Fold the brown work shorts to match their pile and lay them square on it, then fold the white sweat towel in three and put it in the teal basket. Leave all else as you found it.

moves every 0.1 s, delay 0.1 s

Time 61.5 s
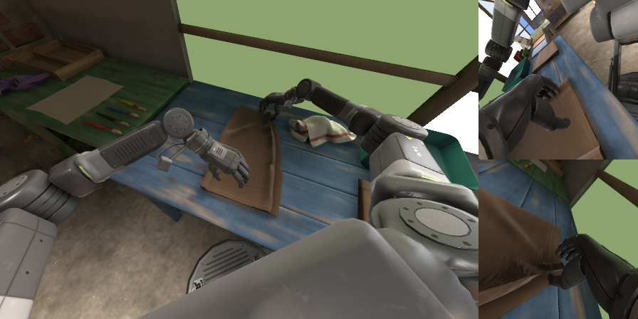C556 R541634403486599507425484564047t515516624i521578625m504578625r487578622l473580610e599576316 L496615307516599493408517534059t515490625i521416626m504416626r487416622l472413609e407580274 E478552

R499505499 L477499505
R499504498 L479500504
R499502498 L486499502
hold
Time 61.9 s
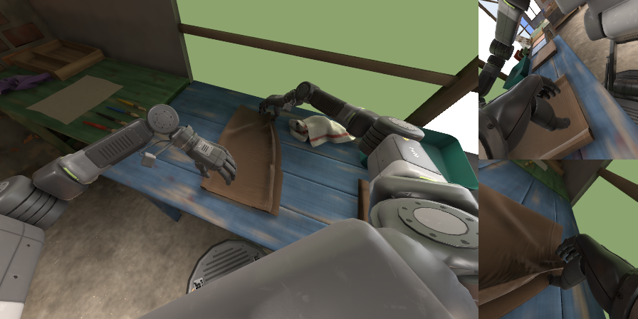C556 R541636403486599508425484564047t515516624i521578625m504578625r487578622l473580610e599577316 L489615309516599493408517534059t515490625i521416626m504416626r487416622l472413609e404580272 E478552

Rt500499500
hold
hold
R499497500496500495500
R498495500493500491500
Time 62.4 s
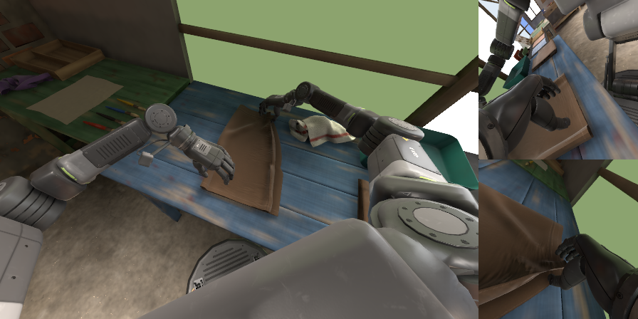C556 R541636403486599507425485564046t515517624i521578625m504578625r487578622l473580610e598577317 L488615309516599493408517534059t515490625i521416626m504416626r487416622l472413609e404580272 E478552

R498493501491500489500
R499493500491500489500
R500494500490500488500
R500496500491500489500
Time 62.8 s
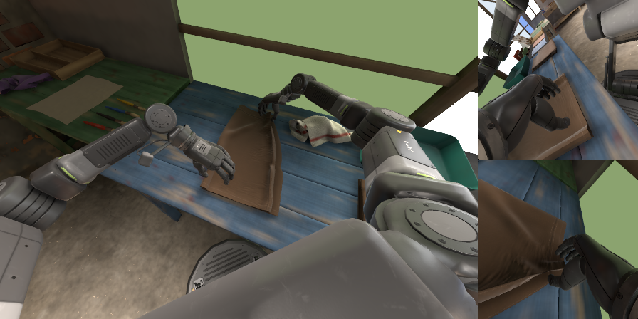C556 R541634403501600494424505565047t515516624i521578625m504578625r487578622l473580610e591573323 L488615309516599493408517534059t515490625i521416626m504416626r487416622l472413609e404579272 E478552

R501497499494500493500
R504498496498500497500
R507498494
R509498492
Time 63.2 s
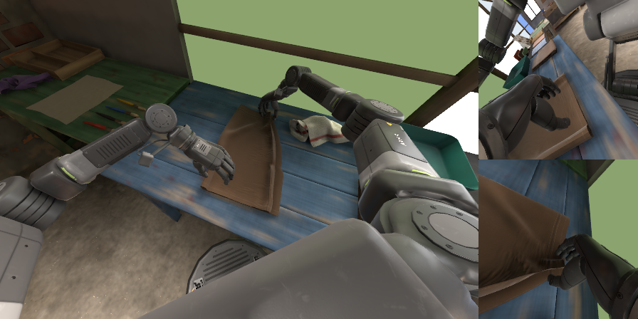C556 R542634402510599487425516564047t515516624i521578625m504578625r487578622l473580610e588572324 L489615309516599493408517534059t515490625i521416626m504416626r487416622l472413609e404579272 E478552

R510498491e513496495
R511498490
R510499490
R509499489
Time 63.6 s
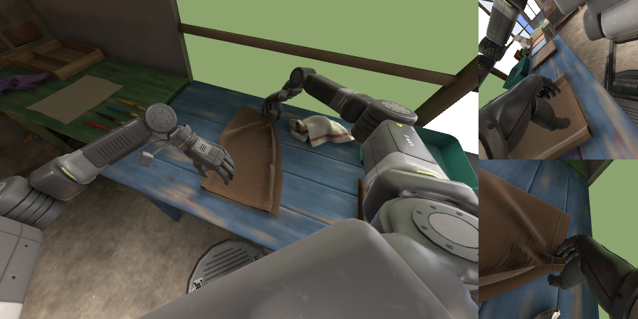C556 R546633400510599487425516564048t515516624i521578625m504578625r487578622l473580610e593570322 L489615309516599493408517534059t515490625i521416626m504416626r487416622l472413609e404579272 E478552

R507499488
R506499487
R504499485
R503498483
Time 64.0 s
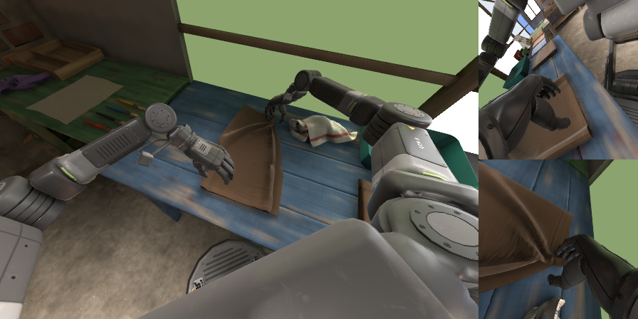C556 R550633395510599487425515564048t515516624i521578625m504578625r487578622l473580610e598570319 L488615309516599493408517534059t515490625i521416626m504416626r487416622l472413609e404579272 E478552

R502498482m500499500
R502499481
R502499481
R503499481
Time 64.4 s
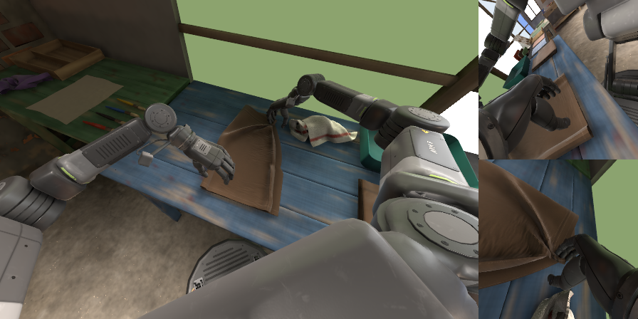C556 R551633388510599487425515564047t515516624i521578625m504578625r487578622l473580610e606569314 L488615309516599493408517534059t515490625i521416626m504416626r487416622l472413609e404579272 E478552

R504499481
R504499481
R504498481
R503498481
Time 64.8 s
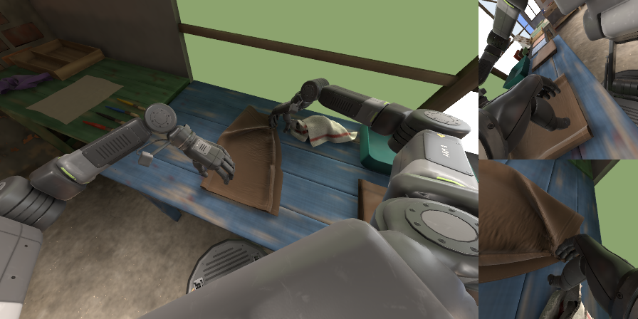C556 R552634382510599487425515564047t515516624i521578625m504578625r487578622l473580610e610568311 L488615309516599493408517534059t515490625i521416626m504416626r487416622l472413609e404579272 E478552

R502499480i500499500
R501499480
R502499480
R501499480
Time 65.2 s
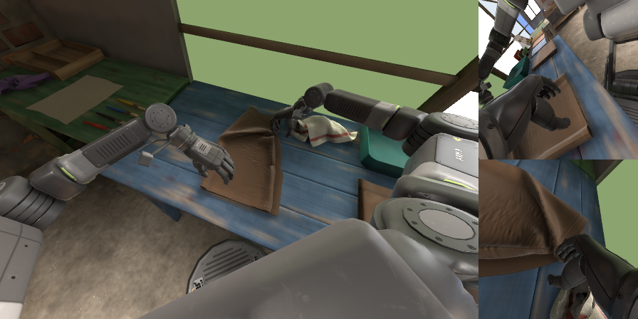C556 R553633374509599487425515564047t515516624i521578625m504578625r487578622l473580610e615566306 L488615309516599493408517534059t515490625i521416626m504416626r487416622l472413609e404579272 E478552

R501499480
R500498481
R500498480
R499499480
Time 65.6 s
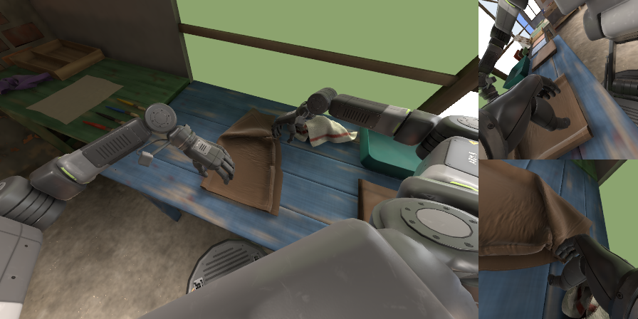C556 R554633366509599488425515564047t515516624i521578625m504578625r487578622l473580610e619563301 L488615309516599493408517534059t515490625i521416626m504416626r487416622l472413609e404579272 E478552

R499499480i501499500
R499499480
R498499480
R498499480
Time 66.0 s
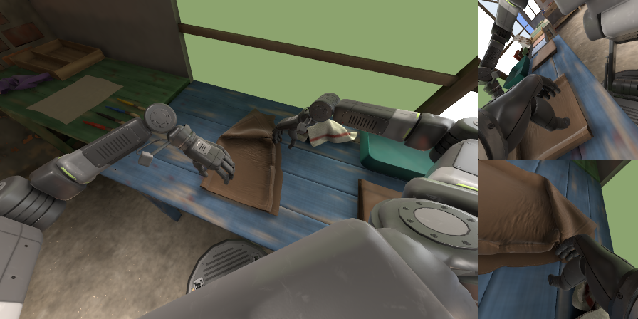C556 R554633358510599487425515564047t515516624i522577625m504578625r487578622l473580610e622561297 L488615309516599493408517534059t515490625i521416626m504416626r487416622l472413609e404579272 E478552

R497499481i499501500
R497498481
R497498481
R497498482
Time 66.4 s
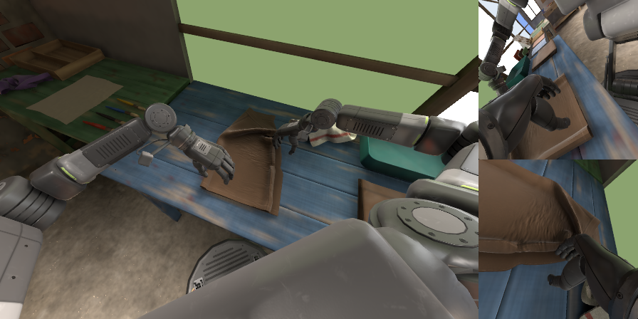C556 R553633351510599487425515564047t515516624i521578625m504578625r487578622l473580610e625559294 L488615309516599493408517534059t515490625i521416626m504416626r487416622l472413609e404579272 E478552

R496499482
R496499481
R496499481
R496499481
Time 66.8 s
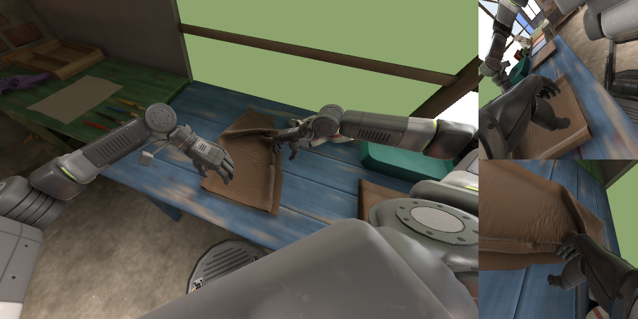C556 R552633345510599487425515564047t515516624i521578625m504578625r487578622l473580610e626558292 L488615309516599493408517534059t515490625i521416626m504416626r487416622l472413609e404579272 E478552

R496499481
R497499481
R497499481
R497499481
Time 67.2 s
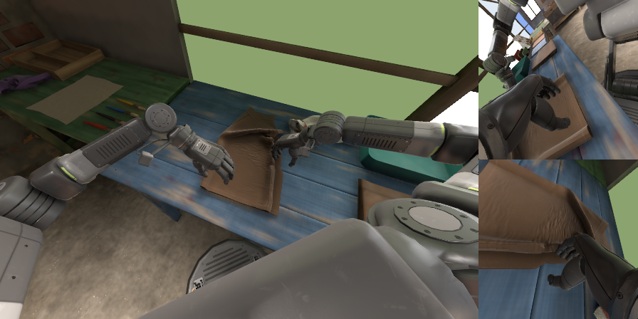C556 R550633337509599487425515564047t515516624i521578625m504578625r487578622l473580610e627557290 L488615309516599493408517534059t515490625i521416626m504416626r487416622l472413609e404579272 E478552

R496499481
R496499482
R496499482
R497499482
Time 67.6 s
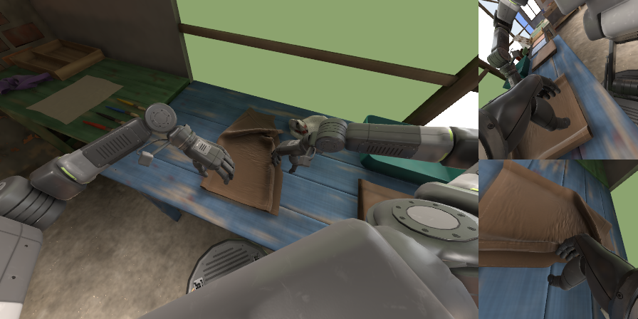C556 R549633330509599487425515564047t515516624i521578625m504578625r487578622l473580610e628555288 L488615309516599493408517534059t515490625i521416626m504416626r487416622l472413609e404579272 E478552

R496499482
R496499482
R497499483
R498499484
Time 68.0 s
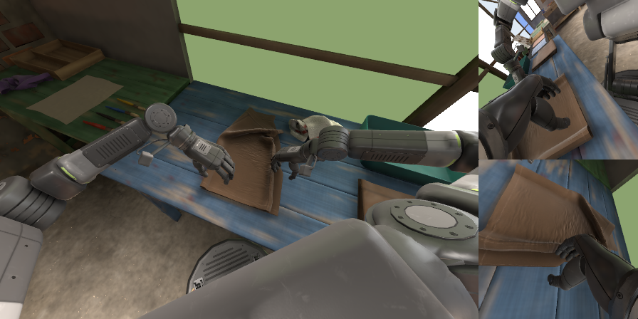C556 R548633323509599487425515564047t515516624i521578625m504578625r487578622l473580610e630553285 L488615309516599493408517534059t515490625i521416626m504416626r487416622l472413609e404579272 E478552

R498499489
hold
hold
hold
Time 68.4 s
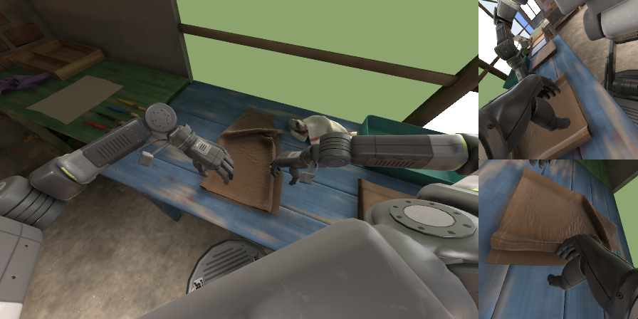C556 R547633319509599487425515564047t515516624i521578625m504578625r487578622l473580610e630553285 L488615309516599493408517534059t515490625i521416626m504416626r487416622l472413609e404579272 E478552

hold
hold
R499499501
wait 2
R499499499
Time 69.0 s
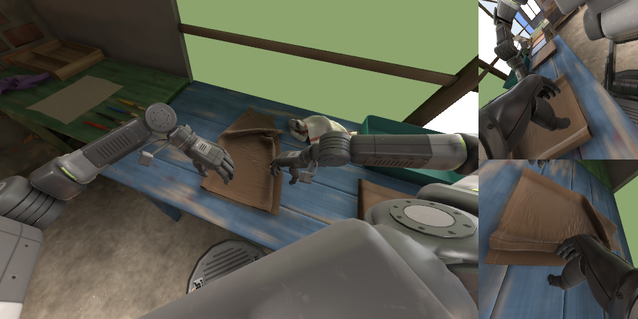C556 R547634320509599487425515564047t515516624i521578625m504578625r487578622l473580610e630553285 L488615309516599493408517534059t515490625i521416626m504416626r487416622l472413609e404579272 E478552

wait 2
R501495498
R503491497
R504488497 L500499499
R505487498
R504487498 L501500499
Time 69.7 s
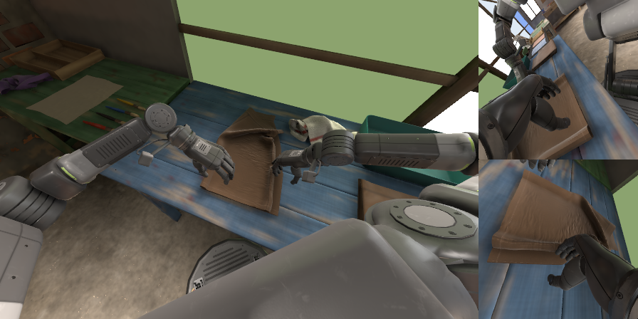C556 R548631319509599487425515564047t515516624i521578625m504578625r487578622l473580610e631551283 L488615309516599493408517534059t515490625i521416626m504416626r487416622l472413609e404579272 E478552

R503486498 L501500499
R501485499501500500500 L502499498
R501484502502501501500e502498491 L502499498t500498500i500502500m500502500r500502500l500502500
R502483510503501502500e502499491 L505499498t500495500
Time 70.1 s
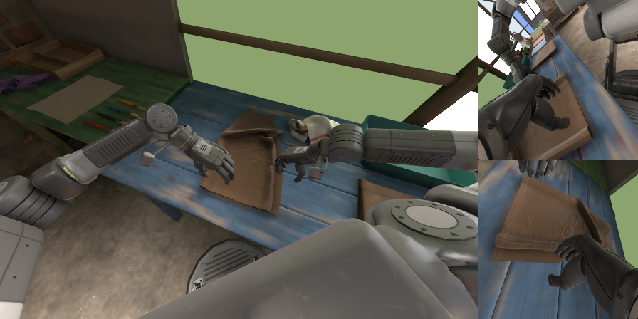C556 R550626319509599488425515564047t515516624i521578625m504578625r487578622l473580610e632548280 L489615309516599493408517534059t515490625i521416626m504416626r487416622l472413609e404580272 E478552

R503481519504501503500e503497492 L509500497t500499500m500503500l500502500
R505480531505501504500 L514501497t500497500i500502500r500503500l500503500
R505480540506502504500 L518501497t500487498i500507499m500505499r500504500l500505500
R505484543506502504500 L521502496t500497500i500504500m500503500
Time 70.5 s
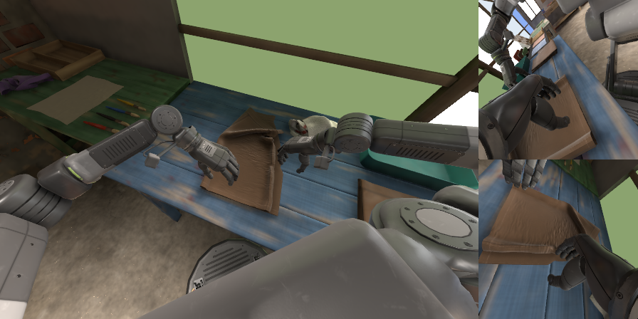C556 R552618329505600494425507566047t515516624i521578625m504578625r487578622l473580610e632548278 L494616308515599493408517534052t515487625i521419626m504419626r487419622l472417609e407580275 E478552

R505488544506501504500 L523502495t500493499i500505500m500505499r500503500l500503500
R504492542 L525503494501499502500t500503500i500501500m500501500l500501500
R502495539 L526503493502499503500t500502500r500502500l500501500
R501496537 L526503492503499504500m501500500
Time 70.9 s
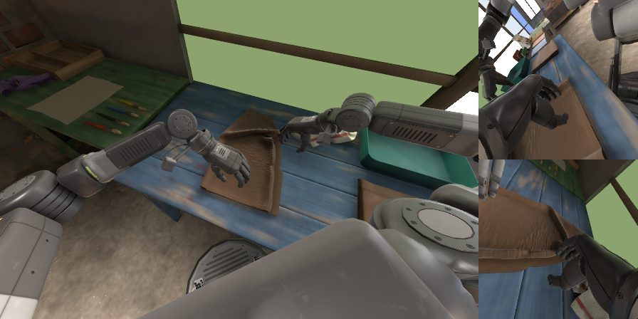C556 R553614344500600500426500567047t515516624i521578625m504578625r487578622l473580610e631550281 L502617307514599493407516534041t515480624i521424625m504424625r487422622l472420609e411581277 E478552

R500497536 L527503492502498504500t500500501r500501500l500501500
R500497533 L526503492502498504500t500495500i500502500m500501500l500501500e519493513
R499497532 L526503492502498504500t500499500i500501500m500502500r500501500l500502500
R499498529 L525503492502499504500i500501500l500501500
